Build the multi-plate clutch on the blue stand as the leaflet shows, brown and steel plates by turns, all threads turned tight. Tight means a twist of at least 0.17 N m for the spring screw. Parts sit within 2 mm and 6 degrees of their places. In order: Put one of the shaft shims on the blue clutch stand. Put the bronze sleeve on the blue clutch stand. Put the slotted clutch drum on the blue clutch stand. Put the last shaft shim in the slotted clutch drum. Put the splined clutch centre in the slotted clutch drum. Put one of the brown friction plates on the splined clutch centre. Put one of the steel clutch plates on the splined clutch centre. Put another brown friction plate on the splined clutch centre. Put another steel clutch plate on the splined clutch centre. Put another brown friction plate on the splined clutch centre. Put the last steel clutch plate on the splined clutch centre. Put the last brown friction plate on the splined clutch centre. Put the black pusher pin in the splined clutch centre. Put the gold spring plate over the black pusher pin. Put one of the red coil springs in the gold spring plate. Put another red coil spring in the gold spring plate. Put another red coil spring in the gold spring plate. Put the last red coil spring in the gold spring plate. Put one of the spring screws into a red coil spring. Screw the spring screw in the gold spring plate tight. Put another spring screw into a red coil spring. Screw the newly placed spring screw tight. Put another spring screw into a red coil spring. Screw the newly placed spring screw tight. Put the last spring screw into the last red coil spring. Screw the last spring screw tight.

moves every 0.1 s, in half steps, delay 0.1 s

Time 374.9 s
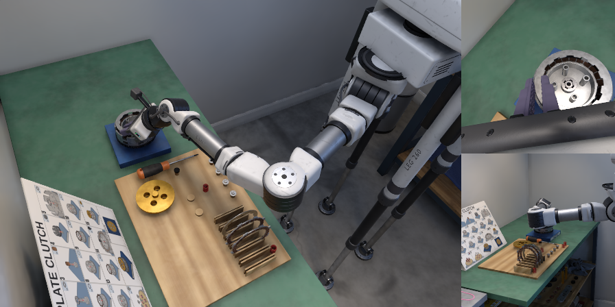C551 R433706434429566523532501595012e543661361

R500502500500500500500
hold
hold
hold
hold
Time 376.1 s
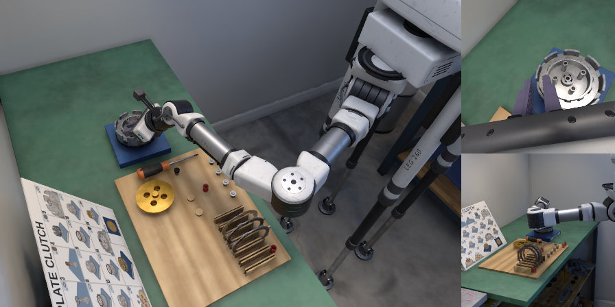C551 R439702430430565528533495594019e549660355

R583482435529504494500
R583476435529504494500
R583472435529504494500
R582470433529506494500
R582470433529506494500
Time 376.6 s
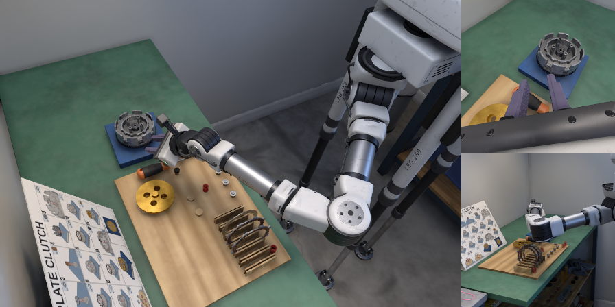C551 R462696412434558547535468588030e584664340

R581470434529504494500
R581470434529504494500
R581470434529506494500
R582468433529506494500
R582468433529506494500
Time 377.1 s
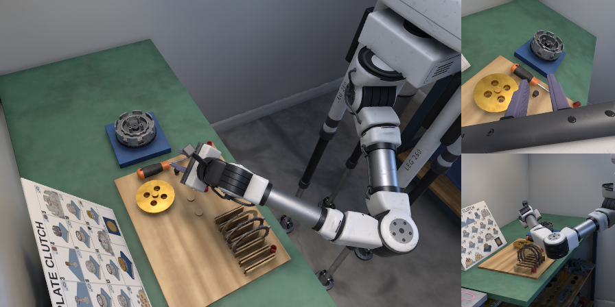C551 R483688394438546563536446576030e610676342

R582470433529506494500
R582470433527506496500
R582468433527504496500
R582468433529504494500
R582470430529506494500
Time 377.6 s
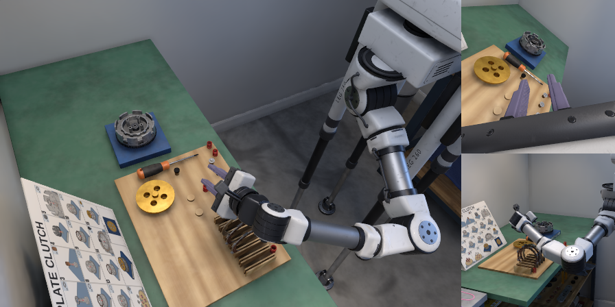C551 R504680377442531575536427558030e627683348

R582474430529506494500
R582480430529506494500
R581500431529506494500
R575526434527506496500
R566556441525504495500
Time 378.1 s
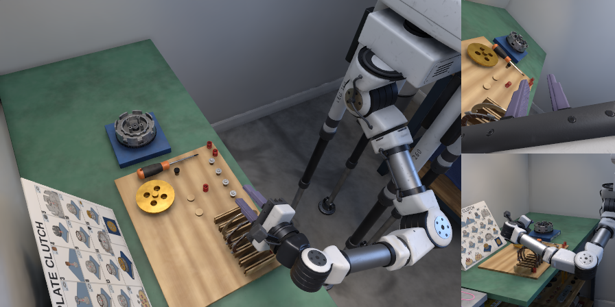C551 R525676360446513583535414537030e636688353

R556576452520504496500
R548588461517504496500
R540588467515504496500
R520572489510502497500
R502552512
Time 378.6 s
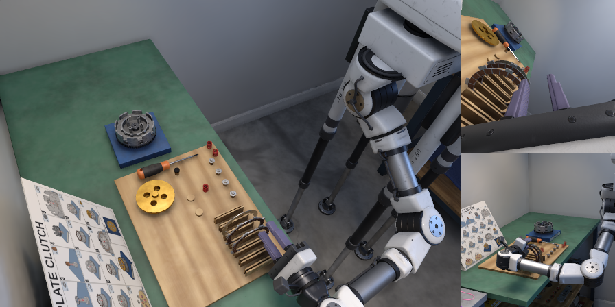C551 R538695349449501586533408521030e636697359

R493528516
hold
R500500500500500500500
hold
hold
hold
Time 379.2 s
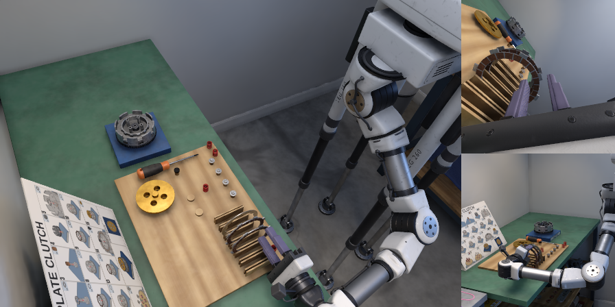C551 R538700351449500586533408519030e636699361

R492500509
R485502517500502497500
R485502520
R490500516
R493500511
hold
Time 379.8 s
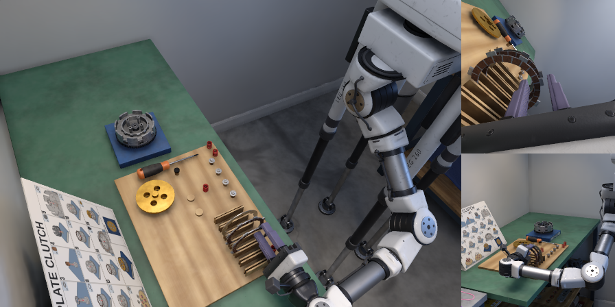C551 R535700355450500586532407519030e635700361

hold
R500500500500500500470
hold
hold
hold
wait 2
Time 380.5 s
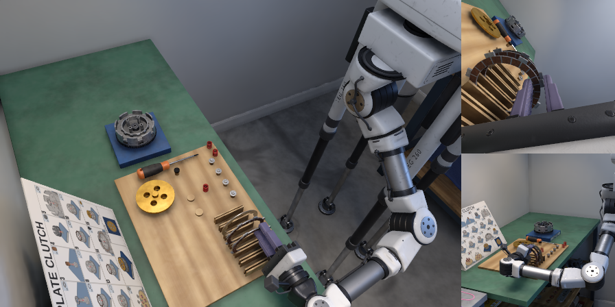C551 R535701355450500586532407519016e635700361

hold
hold
R502484499
R500466500
R500446500
R501430502
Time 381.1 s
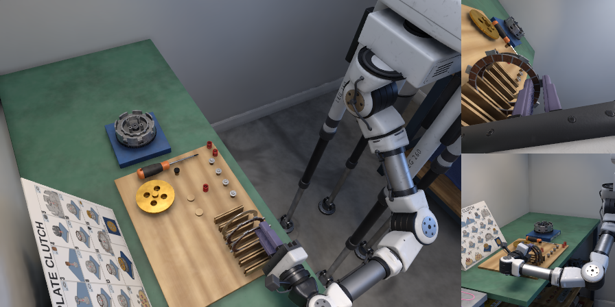C551 R535696355450500586532407519015e636697360

R501410502493502498500
R501396502486504496500e509434464
R498390504481504495500e507420458
R490396513477504493500
R469426538472506492500
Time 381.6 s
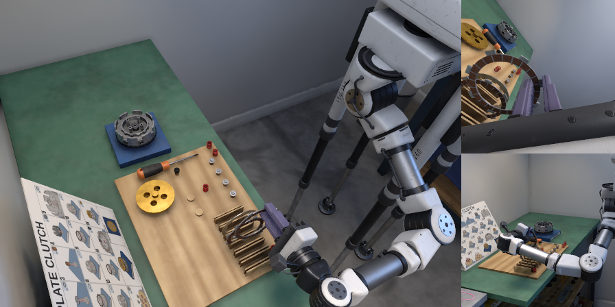C551 R535671356452512587530409529015e638681351

R448460563470508491500
R435498579471508490500
R430522582472506492500
R429534584474504493500
R429538584474504493500
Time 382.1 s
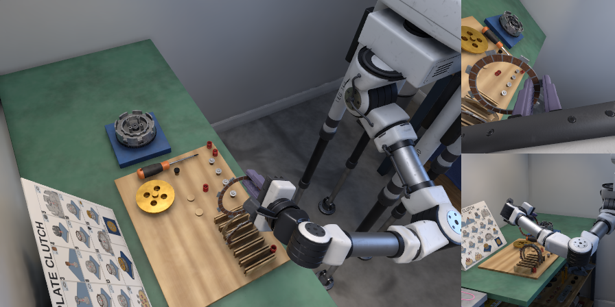C551 R520666373460538583525417550015e627669343

R429538584475506492500e433454475
R428538582475506492500
R429536581474504493500
R429536581474504493500
R428536579474504493500
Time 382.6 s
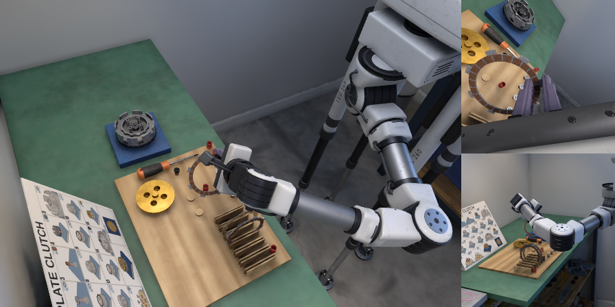C551 R501676395467559574522429566015e606656337

R428538579472506492500
R428540579471506490500
R429540578470506491500
R429540578470506491500
R430540575467506491500
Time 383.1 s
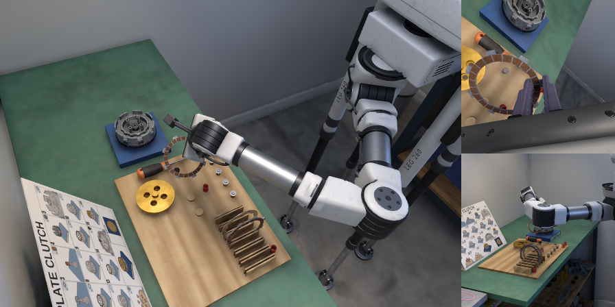C551 R485684414476576560522444580015e581643340

R430542575466506489500
R429540574466506489500
R427540575467508491500
R427538575467508491500
R427536575466508489500
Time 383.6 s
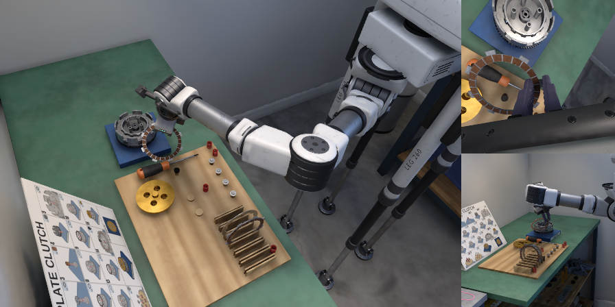C551 R465696436488593534524469592015e540630364

R427532575464506491500
R425526576464506491500
R429520574467508491500
R446522557474506493500
R465526536482504497500
